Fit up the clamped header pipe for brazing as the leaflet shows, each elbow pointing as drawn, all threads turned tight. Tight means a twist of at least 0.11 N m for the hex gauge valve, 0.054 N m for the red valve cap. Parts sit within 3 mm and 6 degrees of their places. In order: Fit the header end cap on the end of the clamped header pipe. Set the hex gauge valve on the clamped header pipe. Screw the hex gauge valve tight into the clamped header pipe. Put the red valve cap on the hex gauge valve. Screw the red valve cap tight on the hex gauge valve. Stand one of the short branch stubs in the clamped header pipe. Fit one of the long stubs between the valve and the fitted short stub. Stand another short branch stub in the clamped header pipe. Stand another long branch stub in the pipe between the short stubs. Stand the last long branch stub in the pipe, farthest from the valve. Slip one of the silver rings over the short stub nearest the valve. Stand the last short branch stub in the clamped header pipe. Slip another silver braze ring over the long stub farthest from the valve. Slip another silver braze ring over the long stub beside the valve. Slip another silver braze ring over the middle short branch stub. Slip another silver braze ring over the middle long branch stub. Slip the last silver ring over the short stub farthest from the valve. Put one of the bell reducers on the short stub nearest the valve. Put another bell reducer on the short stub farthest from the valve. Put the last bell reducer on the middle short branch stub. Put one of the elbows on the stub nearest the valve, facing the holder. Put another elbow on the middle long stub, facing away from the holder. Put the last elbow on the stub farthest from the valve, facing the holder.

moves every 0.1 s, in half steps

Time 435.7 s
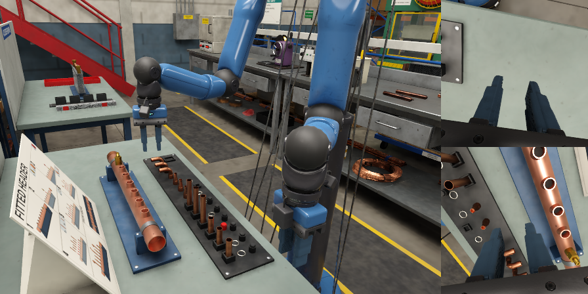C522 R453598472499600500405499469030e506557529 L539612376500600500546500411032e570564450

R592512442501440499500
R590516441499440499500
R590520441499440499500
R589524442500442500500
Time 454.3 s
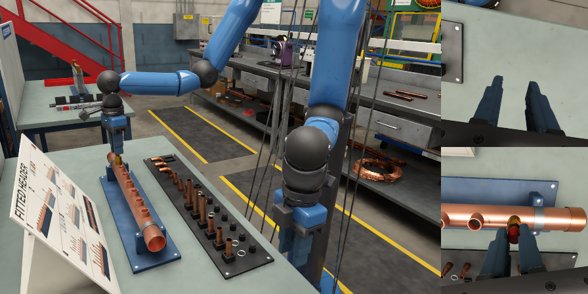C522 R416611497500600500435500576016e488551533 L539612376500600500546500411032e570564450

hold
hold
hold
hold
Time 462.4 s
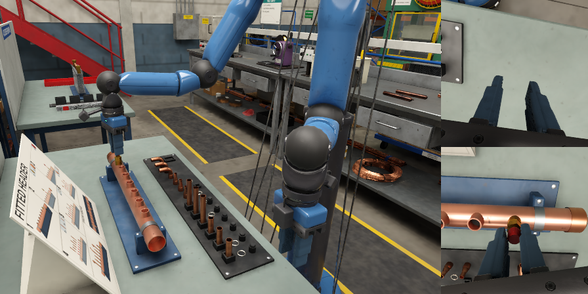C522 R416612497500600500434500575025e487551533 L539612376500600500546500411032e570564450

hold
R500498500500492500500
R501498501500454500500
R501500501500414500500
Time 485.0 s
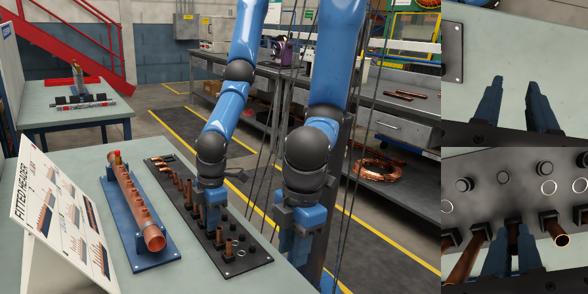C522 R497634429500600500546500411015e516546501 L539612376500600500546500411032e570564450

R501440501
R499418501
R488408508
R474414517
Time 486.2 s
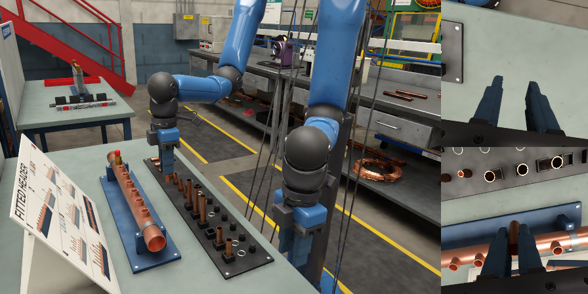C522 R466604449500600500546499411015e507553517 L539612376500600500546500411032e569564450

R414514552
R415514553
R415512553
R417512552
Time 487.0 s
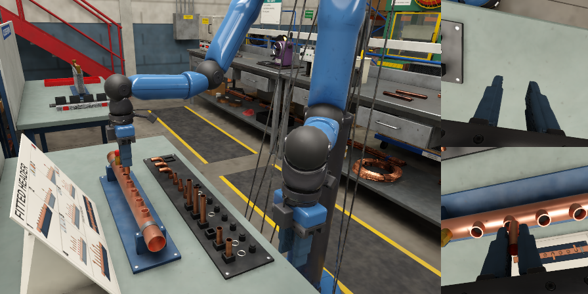C522 R432609470500600500546500411015e492549522 L539612376500600500546500411032e570564450

R489500506
hold
hold
R500502500
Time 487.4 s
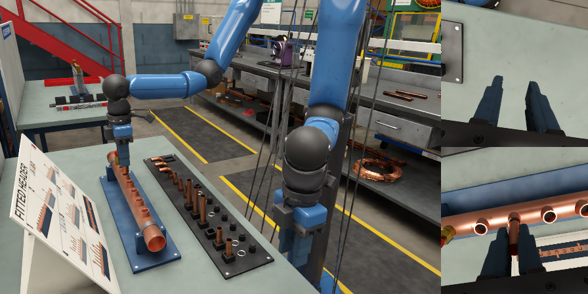C522 R430610471500600500546500411015e491549522 L539612376500600500546500411032e570564450

R500506500
R500508500
R503510500
R503510500
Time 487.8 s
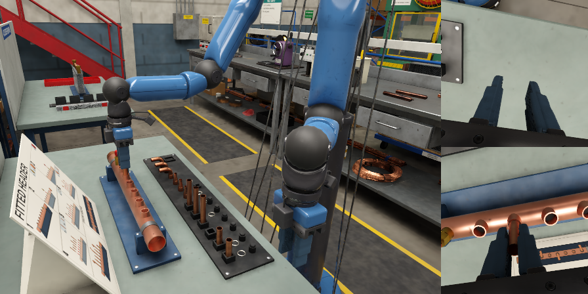C522 R430612471500600500546500411015e491549522 L539612376500600500546500411032e570564450

R500510500
R500510500
R500510500
R500510500
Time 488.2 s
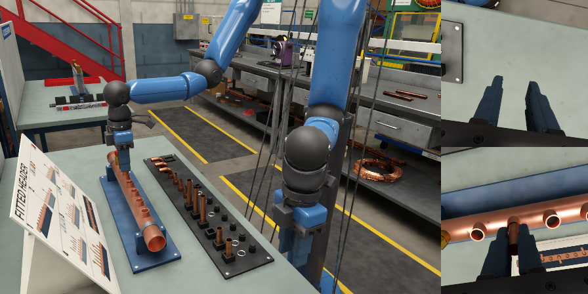C522 R430614471500600500546500411015e491549522 L539612376500600500546500411032e570564450

R500506500
hold
hold
R501500501500498500517
hold
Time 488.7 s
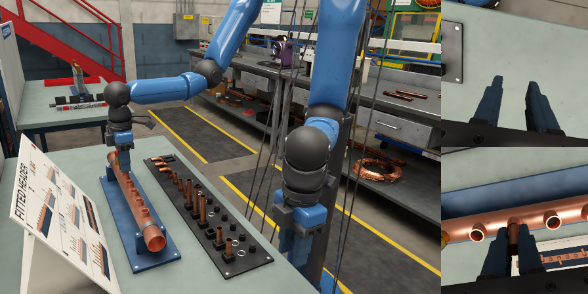C522 R430614471500600500547500412015e491549522 L539612376500600500546500411032e570564450

R500500500500500500500
hold
hold
R500500500
R503500503 L499498501
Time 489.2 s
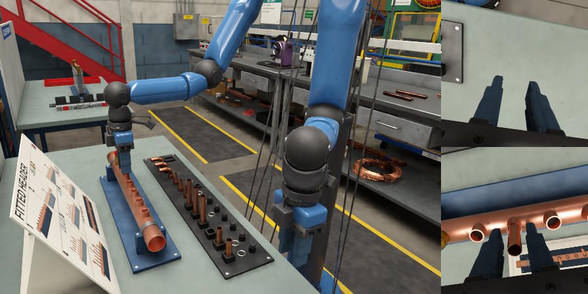C522 R430615471500600500547500412032e491549522 L539612376500600500546500411032e570564450

R516498509 L491494510
R535498515 L479490524
R565498517 L462496546500498500500
R587496513 L447506565
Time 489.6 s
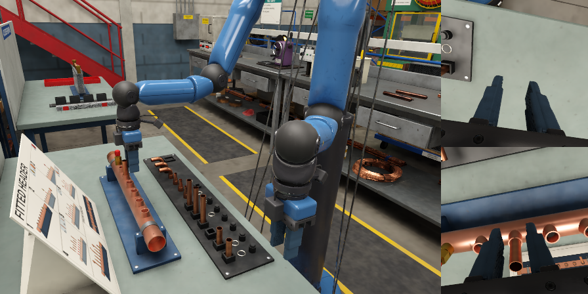C522 R438614474500600500547500412032e498554526 L534611382500600500547500412032e570564452

R599496500 L439512577
R604496483 L435514579
R604498470 L434518578
R600498463 L434520575
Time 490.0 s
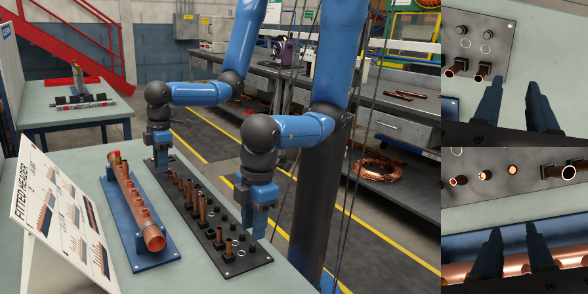C522 R457613472499600500547500412032e512560532 L522614397500600499547499412032e574564457

R591500461 L434524575
R582504466 L436532575
R559514475 L446542564
R536526484 L457552548
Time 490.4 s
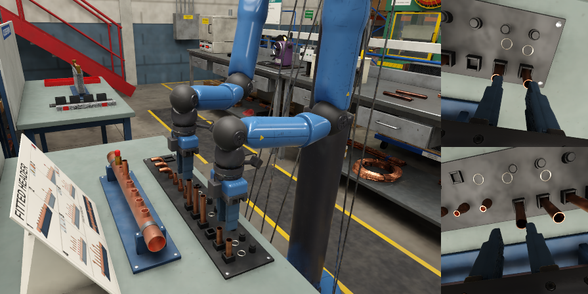C522 R478615463499600500547500412032e518561533 L507621414500600499547499412032e574564457

R515546492 L476560527
R503558497 L492560509
R501548499 L499546501
R500528500 L500528500
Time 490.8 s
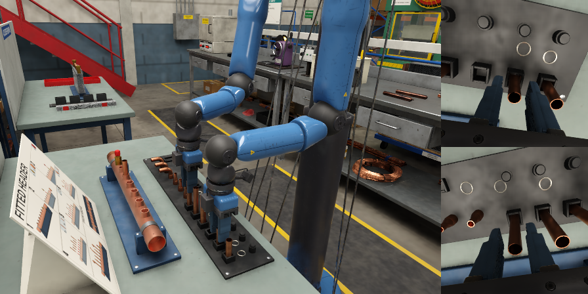C522 R480626462500600500547500412032e518561532 L503634418500600500547500412032e573564456

R500512500 L500512500
hold
hold
hold
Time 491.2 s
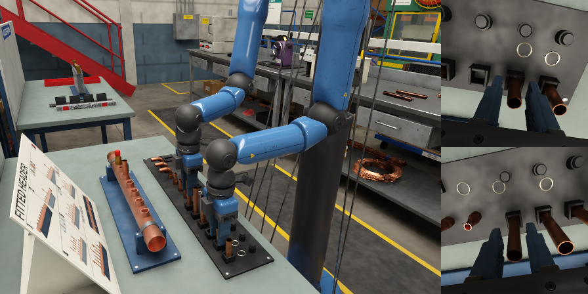C522 R480627462500600500547500412032e518561532 L503635418500600500547500412032e573564456

R500500500500500500468
hold
hold
hold
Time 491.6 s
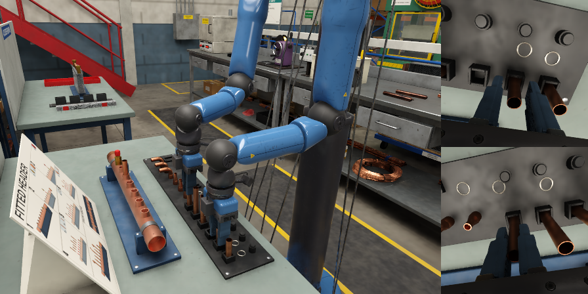C522 R480627462500600500547500412015e518561532 L503635418500600500547500412032e573564456

hold
hold
hold
R500490500
R500476500
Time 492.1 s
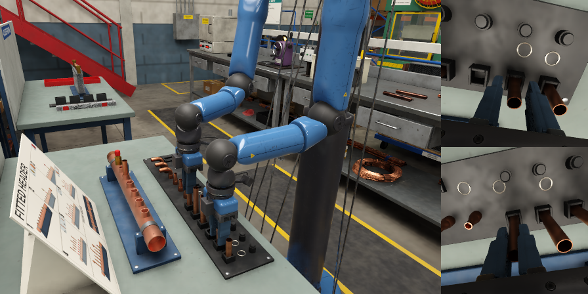C522 R480626462500600500547500412015e518561532 L503635418500600500547500412032e573564456

R499462501
R497454503
R478454510
R451460518
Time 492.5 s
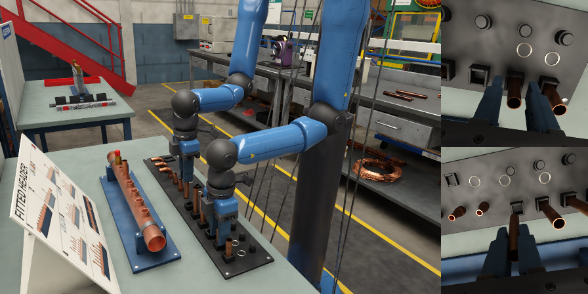C522 R478617463500600500547500412015e518561533 L503635418500600500547500412032e573564456

R429466525
R417472530
R413472532
R410472532501500501500
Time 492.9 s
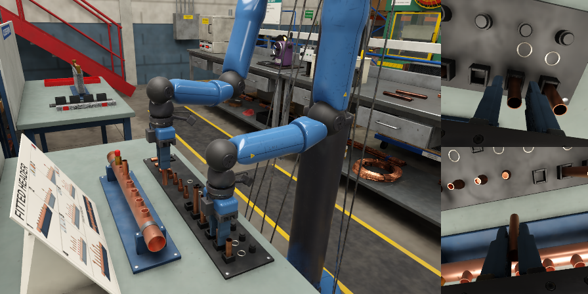C522 R458610471500600500547499412015e511559531 L503635418500600500547500412032e573564456

R411472533
R411472533
R411472533
R413472532
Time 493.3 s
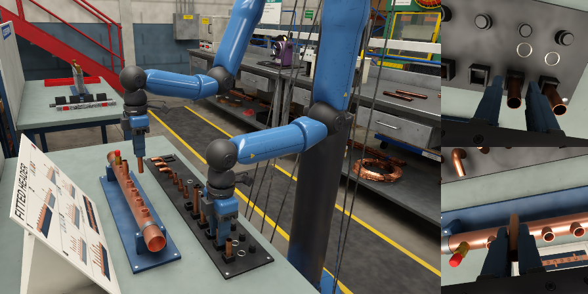C522 R438603478500600500547500412015e500555529 L503635418500600500547500412032e573564456

R420476530
R432482525
R451492518
R471502512
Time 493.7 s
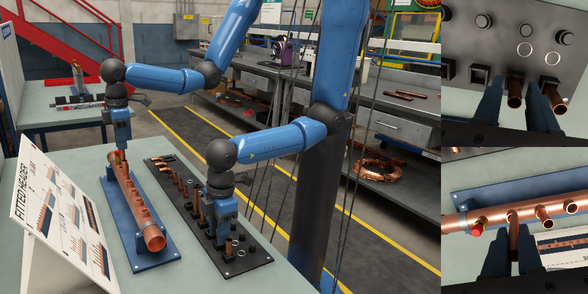C522 R424601483500600500547500412015e491551527 L503635418500600500547500412032e573564456

R488506505
hold
hold
hold
R500502500
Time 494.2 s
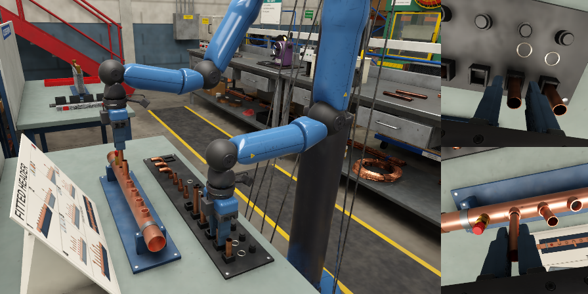C522 R423601483500600500547500412015e490550527 L503635418500600500547500412032e573564456

R500506500
R501508499
R501510499
R500510500500492500500
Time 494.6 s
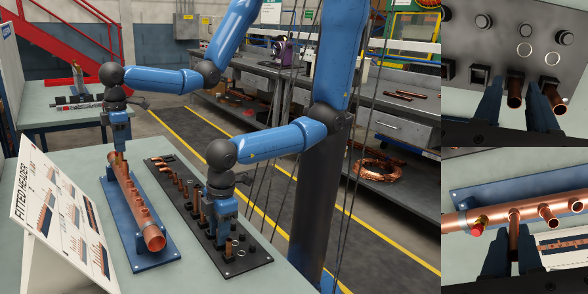C522 R423603483500600500547500412015e490550527 L503635418500600500547500412032e573564456

R500510500500480500500
R500510500500472500500
R500510500500468500500
R500510500500474500500
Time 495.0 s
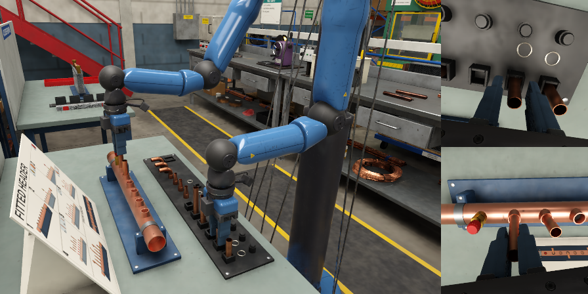C522 R423605483500600500561500421015e490550527 L503635418500600500547500412032e573564456

R500504500500486500500
hold
hold
R500500500500500500517 L500500500500500500468
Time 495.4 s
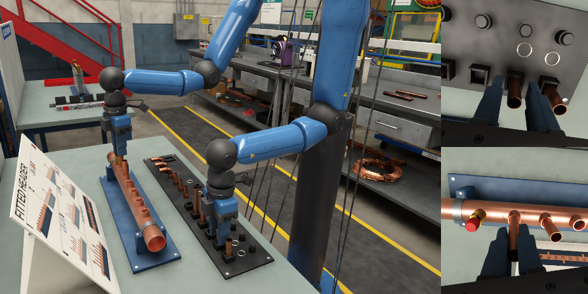C522 R423607483500600500568500427015e490550527 L503635418500600500547500412032e573564456

hold
hold
hold
hold
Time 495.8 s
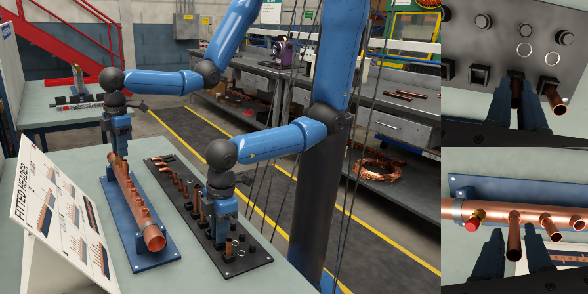C522 R423607483500600500568500427032e490550527 L503635418500600500547500412015e573564456

hold
R504500504 L500494500
R512506511 L500478500
R525514520 L501460501
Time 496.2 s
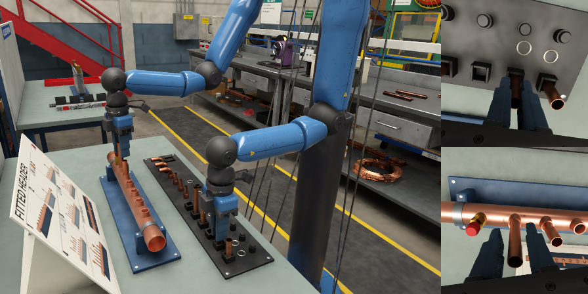C522 R425608485500600500568500427032e491551528 L503632418500600500547500412015e573564456

R546526536500504500500 L501444501
R563536543500508500500 L492438506
R575542542500510500500 L468450517
R579542538500512500500 L442464526
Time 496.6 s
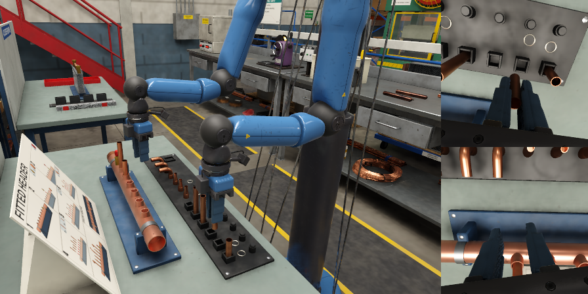C522 R440616494500600500563500423032e504559537 L499620421500600500547500412015e572564455

R581542535500514500500 L420472536
R583544531500514500500 L405476544
R582544528500512500500 L402478547
R584544526500512500500 L402478547
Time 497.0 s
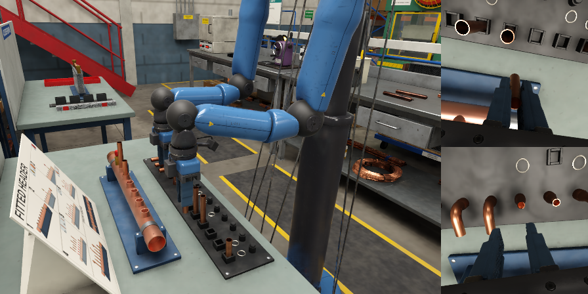C522 R458625500499600500555501417032e520564547 L478615430500600500547499412015e557563451

R585544525499512499500 L403476545
R579546522499512499500 L405476547
R563544516500510500500 L403476545
R546540511500508500500 L405478544
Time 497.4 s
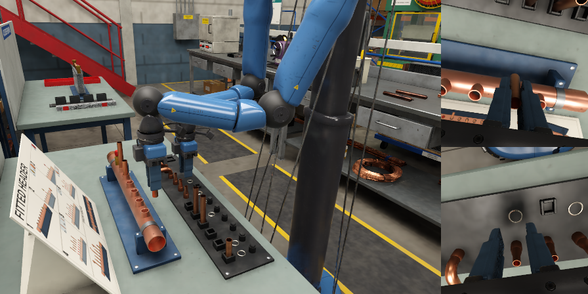C522 R473634504499600500549500413032e533564556 L459611439500600500547499412015e538558450

R524532506 L414484539
R509522502 L432490531
L457500521
L478506513
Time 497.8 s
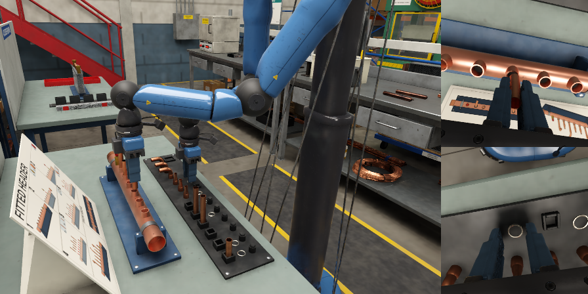C522 R476639505500600500547500412032e534564558 L444609446500600500547500412015e524551452

hold
L500500500
hold
hold
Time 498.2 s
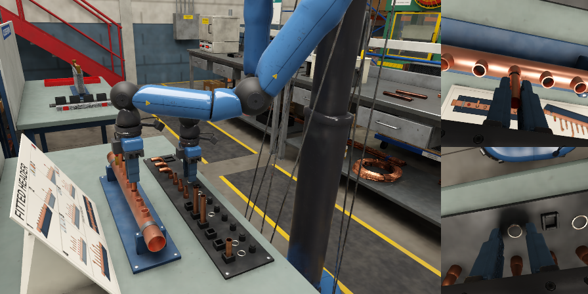C522 R476639505500600500547500412032e534564558 L443609447500600500547500412015e523550452

R500500500
hold
L500502500
L500506500
